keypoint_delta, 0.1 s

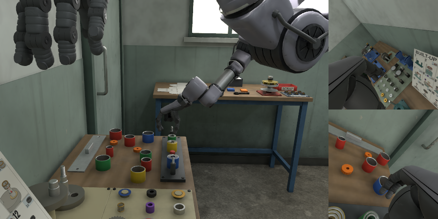R 23 408 1121, -4 100 0, -88 -3 47, 52, tips 15 13 124, 24 81 125, 5 81 125, -11 40 66, -27 38 59. L -96 20 296, 0 100 0, 22 0 98, 96, tips 15 12 123, 26 -105 124, 5 -106 125, -16 -106 122, -40 -102 103. Base. Camera 484, 1 27 96, 100 -2 0

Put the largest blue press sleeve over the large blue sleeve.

R459504522515501504487499499t500494500i501505500m500505500r500500500l500500500 L499500500501500500500500501
